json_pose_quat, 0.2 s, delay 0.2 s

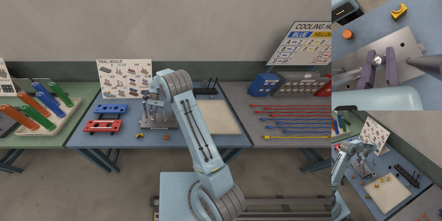R 476 278 99, -73 19 -65, 25 97 0, 18. Base. Head 0 47. Camera 20 185 616, 68 0 -73, 0 -100 0
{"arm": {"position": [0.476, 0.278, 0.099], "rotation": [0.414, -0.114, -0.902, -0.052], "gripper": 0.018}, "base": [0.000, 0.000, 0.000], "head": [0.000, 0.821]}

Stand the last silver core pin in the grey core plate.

{"arm": {"position": [0.475, 0.278, 0.090], "rotation": [0.414, -0.115, -0.902, -0.052], "gripper": 0.000}, "head": [-0.002, 0.821]}
